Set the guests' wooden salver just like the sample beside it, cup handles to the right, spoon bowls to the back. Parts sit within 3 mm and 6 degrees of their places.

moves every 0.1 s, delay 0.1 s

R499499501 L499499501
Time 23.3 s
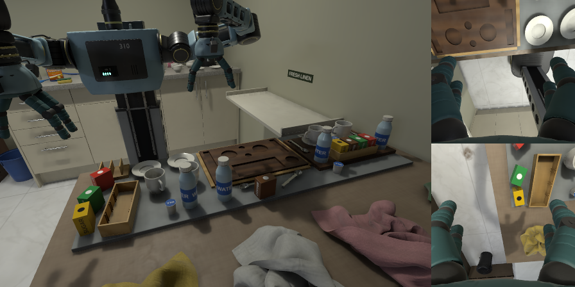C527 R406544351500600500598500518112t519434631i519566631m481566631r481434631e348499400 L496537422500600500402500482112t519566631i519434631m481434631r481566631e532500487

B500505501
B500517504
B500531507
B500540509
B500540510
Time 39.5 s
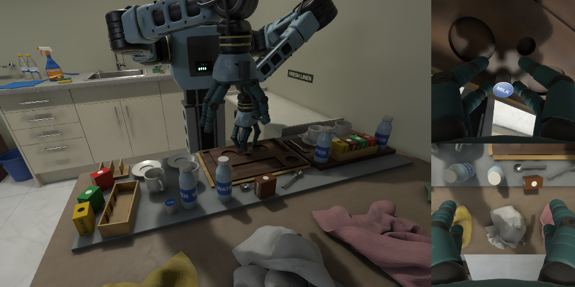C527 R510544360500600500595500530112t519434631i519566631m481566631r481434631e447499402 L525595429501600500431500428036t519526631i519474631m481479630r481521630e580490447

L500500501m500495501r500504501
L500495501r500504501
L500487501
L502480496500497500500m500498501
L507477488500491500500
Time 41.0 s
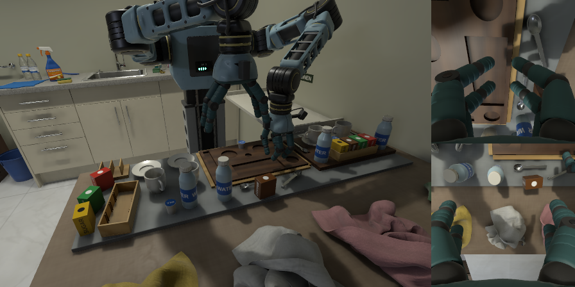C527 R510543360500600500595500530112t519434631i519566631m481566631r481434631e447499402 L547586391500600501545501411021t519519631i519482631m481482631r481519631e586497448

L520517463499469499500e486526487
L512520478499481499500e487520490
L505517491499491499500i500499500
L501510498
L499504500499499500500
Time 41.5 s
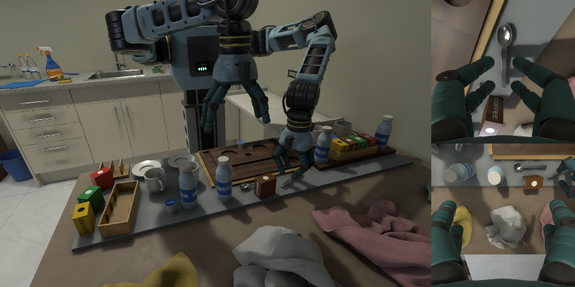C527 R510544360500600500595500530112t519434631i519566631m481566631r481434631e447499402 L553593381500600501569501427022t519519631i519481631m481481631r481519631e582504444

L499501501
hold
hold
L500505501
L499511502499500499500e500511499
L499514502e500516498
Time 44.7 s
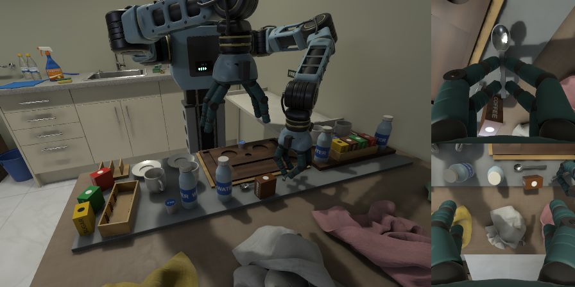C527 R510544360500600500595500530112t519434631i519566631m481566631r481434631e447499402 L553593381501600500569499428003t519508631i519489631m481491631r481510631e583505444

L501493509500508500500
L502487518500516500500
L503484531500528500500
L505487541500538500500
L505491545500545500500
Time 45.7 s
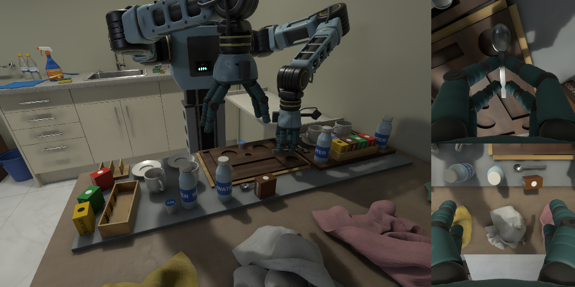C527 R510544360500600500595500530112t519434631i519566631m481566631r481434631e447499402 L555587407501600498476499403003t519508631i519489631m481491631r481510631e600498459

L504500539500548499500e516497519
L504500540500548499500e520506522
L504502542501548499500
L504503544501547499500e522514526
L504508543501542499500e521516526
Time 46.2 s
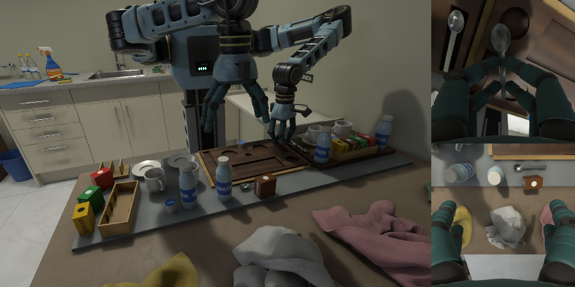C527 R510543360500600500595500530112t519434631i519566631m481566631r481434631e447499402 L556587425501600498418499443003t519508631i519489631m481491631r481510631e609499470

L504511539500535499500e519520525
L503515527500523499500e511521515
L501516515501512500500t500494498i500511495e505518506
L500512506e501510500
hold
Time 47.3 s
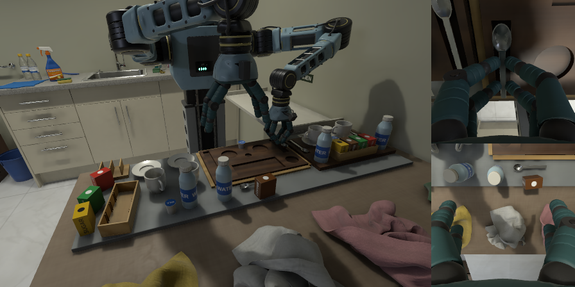C527 R510543360500600500595500530112t519434631i519566631m481566631r481434631e447499402 L557594436500600498404500473003t519509631i519489631m481491631r481510631e613507477

L500503501
L499505501
L499506501
L499506501t500495498i500508497m500507497r500493497
L499504501t500498499i500503499m500503499r500498499
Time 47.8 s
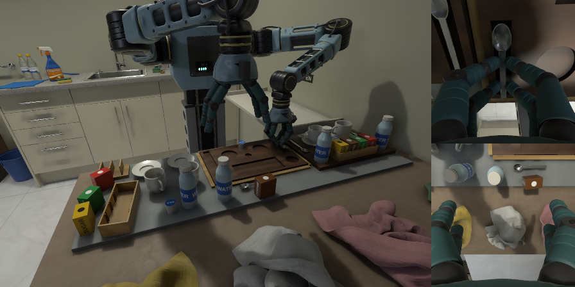C527 R510544360500600500595500530112t519434631i519566631m481566631r481434631e447499402 L557596436500600499403500474003t519509631i519489631m481491631r481510631e613508476

Lt500501500i500499500m500499500r500501500
Lt500503500i500497500m500497500r500503500
Lt500506500i500495500m500494500r500505500
L500501500t500509500i500492500m500492500r500508500
Lt500509500i500493500m500492500r500508500
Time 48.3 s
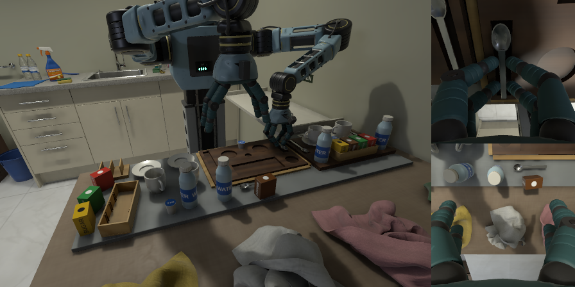C527 R510543360500600500595500530112t519434631i519566631m481566631r481434631e447499402 L557596436500600499403500474013t519514631i519485631m481487631r481514631e613508476

Lt500507500i500496500m500493500r500507500
R499498502t500505500i500495500m500495500r500505500 L499500501i500497500
R497492504500498500500 L499493501t500499500i500502500m500501500r500499500
R492486510500496500500t500505500 L500484501t500497499i500504499m500505499r500496499
R481485524500492500500t500504500i500496500m500496500r500504500 L501470501t500504501i500497501m500497501r500503501
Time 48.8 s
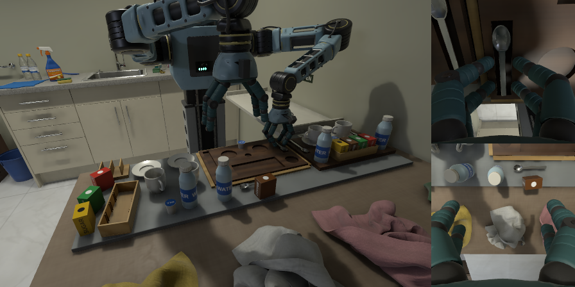C527 R510542361500600500595500532106t519439631i519561631m481561631r481439631e446499402 L557594436500600499403500474019t519518631i519483631m481483630r481518630e613507476

R469489539500487500500t500506501i500491502m500491502r500509502 L502460502t500520502i500481502m500480502r500519502
R458497553500481500500t500502500i500498500m500498500r500502500e437500506 L504454502t500529501i500470501m500469501r500529501
R451504561501476500500t500506501i500490502m500490502r500509502 L506453501t500524500i500474500m500473500r500526500
R448513564501472500500t500498499i500503499m500503499r500497499 L510453501t500513499r500516499
R449521564502469500500t500498499i500503499m500503499r500498499 L514454501t500505499
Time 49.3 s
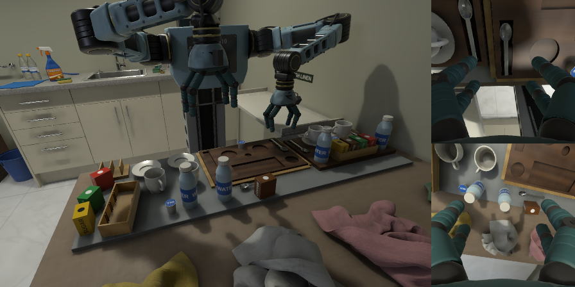C527 R492541381500600499582500557092t519445632i519554633m481554633r481446633e420499404 L559576436500600499403500474075t519547632i519455632m481455632r481545632e616502485

R451531562501467501500 L519456501
R455541558502466501500i500502499m500502499r500498499e446520527 L524458501
R460552552502467501500 L529461502
R466562544502468501500 L532464502
R474570535501470501500 L536469502
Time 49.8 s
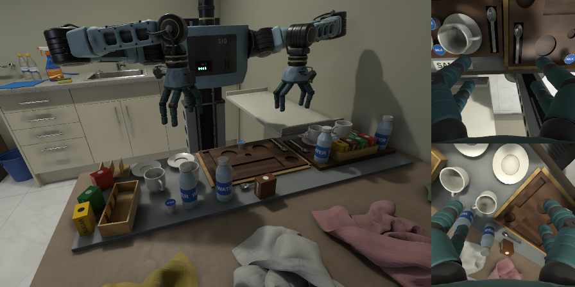C527 R472559404500600499545500589100t519442631i519558631m481558631r481442631e397509414 L570558437500600499403500474079t519548631i519453632m481452631r481548631e618500497

R481573526501473500500 L540473502
R488568517501478500500 L543478502
R493559510501484500500 L545481502
R497545505500490500500 L546486503
R499531503e502507498 L548489503
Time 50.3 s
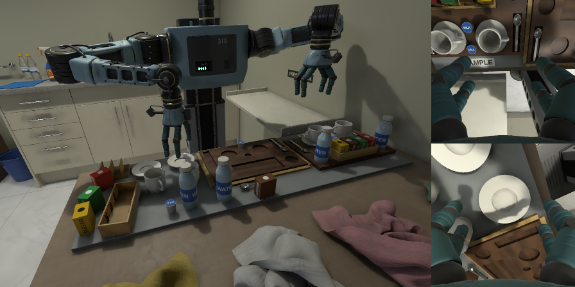C527 R467587411500600501516499599100t519442631i519558631m481558631r481442631e392519418 L588548438500600499403499474079t519548631i519453632m481452631r481548631e619505508

R499517501499498500500 L548492503501500499500
R499507501 L548495503
L547500503
L543505503
L532510502
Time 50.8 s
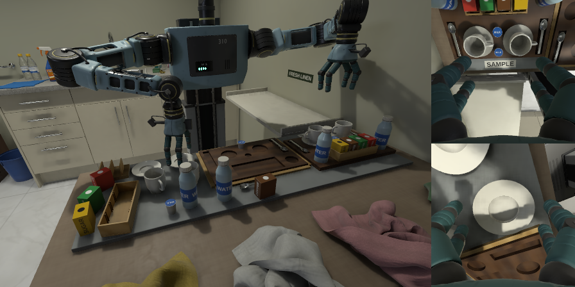C527 R467592411500600500514500599100t519442631i519558631m481558631r481442631e392520418 L608547440500600500403500475079t519548631i519453632m481452631r481548631e619509514

L520513502
L509510501
hold
L500501501
L499500501
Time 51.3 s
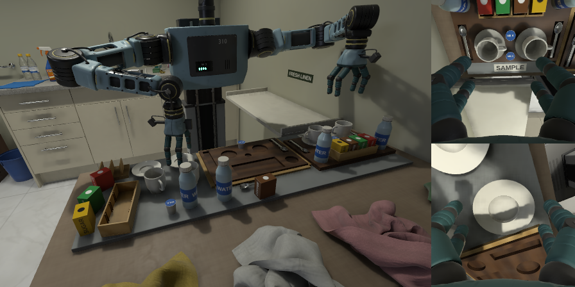C527 R467592411500600500514500599100t519442631i519558631m481558631r481442631e393520418 L613551440500600500403500474079t519548631i519453632m481452631r481548631e619510515

hold
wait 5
R500506502
R500512502
R500516502
R500515502
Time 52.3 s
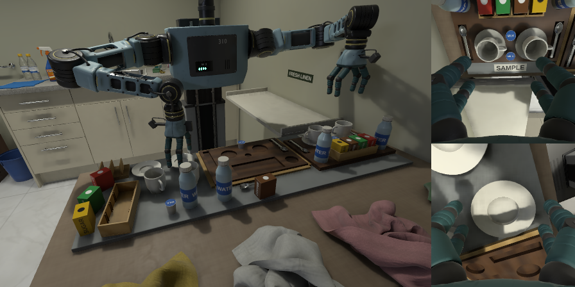C527 R467595411500600500514500599100t519442631i519558631m481558631r481442631e393521418 L613551440500600500403500474079t519548631i519453632m481452631r481548631e619510515

hold
R499504501
hold
Rt500506500i500494500m500494500r500506500
Ri500490500m500490500r500510500
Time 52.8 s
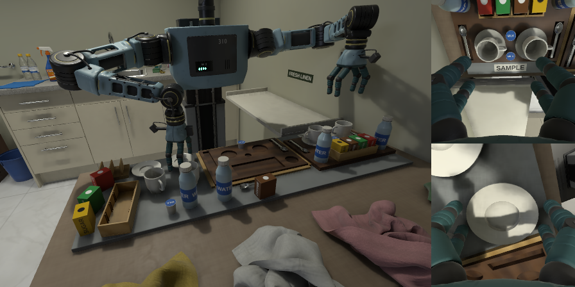C527 R467598411500600500514500599098t519443631i519557631m481557631r481443631e394522417 L613551440500600500403500474079t519548631i519453632m481452631r481548631e619510515

Rt500506500i500495500m500495500r500505500
Rt500505500i500496500m500496500r500504500
Ri500497500m500497500r500503500
Rt500506501i500491501m500491501r500509501
Rt500509501i500485501m500485501r500515501
Rt500509500r500515500
Rm500488500r500513500
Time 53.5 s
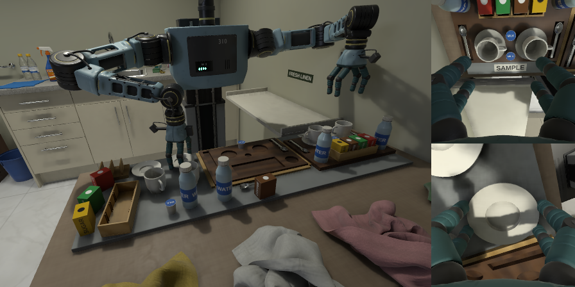C527 R467598411500600500514500599080t519453631i519548632m481548632r481451631e394522417 L613551440500600500403500474079t519548631i519453632m481452631r481548631e619510515

R500497500t500507500i500489500m500489500r500512500
R500494501t500505500i500491500m500491500r500509500
R500490501t500503500i500494500m500494500r500507500
R499486501t500502500i500495500m500496500r500505500
R499485501t500501500i500497500m500497500r500503500
R499486500i500498500m500498500
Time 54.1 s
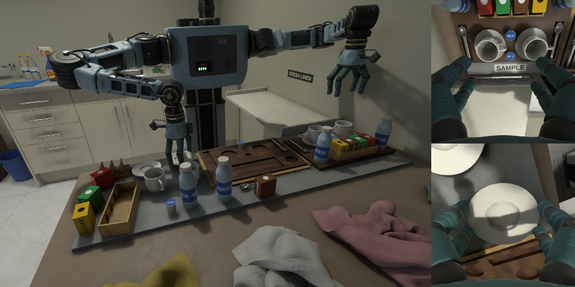C527 R467594411500600500514500599081t519452631i519549631m481549631r481451631e393520418 L613551440500600500403500474079t519548631i519453632m481452631r481548631e619510515

R499490501t500500501m500499500r500502500
Ri500498500
Ri500499500r500501500
Rt500503500i500494501m500494501r500506501
Rt500507500i500488501m500489501r500512501
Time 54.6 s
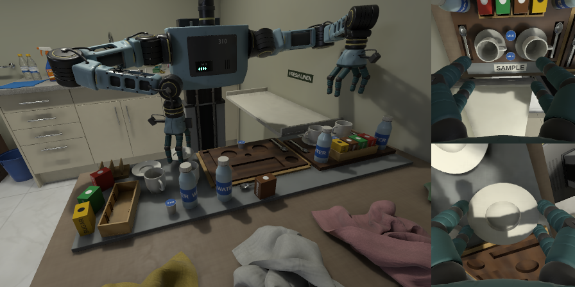C527 R467591411500600500514500599083t519451632i519550631m481549631r481450631e392520418 L613551440500600500403500474079t519548631i519453632m481452631r481548631e619510515

R500498501t500509500i500485501m500486501r500515501
R503490501t500508500i500487500m500488500
R510480503500499500500t500506500i500490500m500490500r500511500
R527476506t500504500i500492500m500492500r500508500
R544477510500498500500t500503500i500494500m500494500r500506500
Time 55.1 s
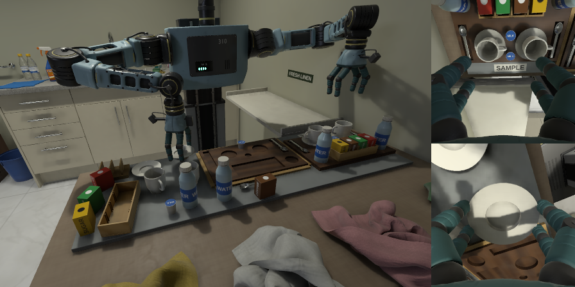C527 R469587412500600500514500599080t519453631i519549631m481548631r481451631e395519416 L613551440501600500403500474079t519548631i519453632m481452631r481548631e619510515

R561485513500497500500t499501500i500496500m500496500r500505500e561499460
R572492515500496500500i500497500m500498500r500503500e575502460
R577497517500496500500t500501500i500498500m500498500e582503466
R579499518500496500500t500500501m500499500r500502500e587506476
R578499519500496500500i500499500e585505486
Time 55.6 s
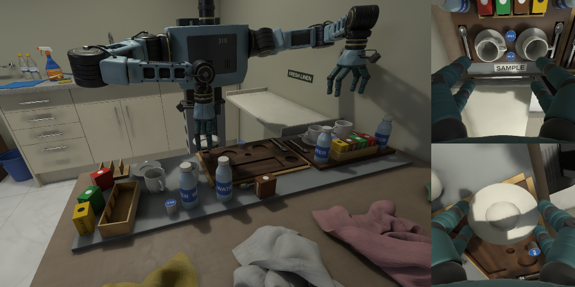C527 R497582418498600500509500600082t519452631i519549631m481549631r481451631e427519401 L614551440501600500403501474079t519548631i519453632m481452631r481548631e619510516

R578500519500495499500e583506496
R576502518500496499500t500504500i500494501m500494501r500507501e578504504
R572505516500496499500t500508500i500488501m500488501r500512501
R559513513t500509500i500485501m500486501r500515501
R544521510t500507500i500487501m500487501r500513501
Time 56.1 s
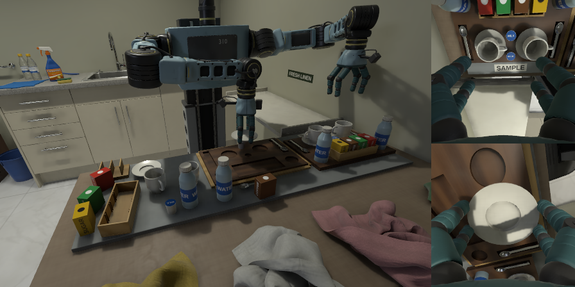C527 R530583427497600501503499600080t519453631i519549631m481548631r481451631e461522404 L614551440500600500403500474079t519548631i519453632m481452631r481548631e619510515

R525524506499499498500t500505500i500490501m500490501r500510501
R510523503t500504500i500492501m500492501r500508501
R501515500t500503500i500493500m500494500r500507500
Ri500494500
Ri500493500
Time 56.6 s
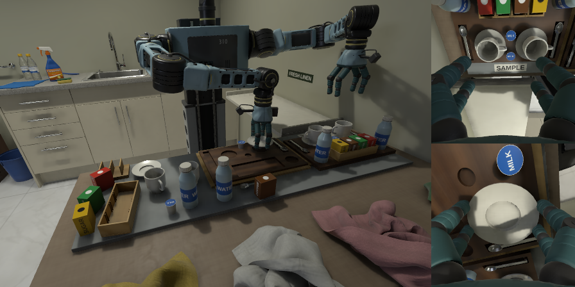C527 R538592430498600500502500600081t519452631i519549631m481548632r481451631e467526408 L613551440500600500403500474079t519548631i519453632m481452631r481548631e619510515

Rr500507501
Rt500502500i500495500m500495500r500506501
Ri500496500m500496500r500505501
R500500500t500501500m500497500r500504500
R500501500
R500504500
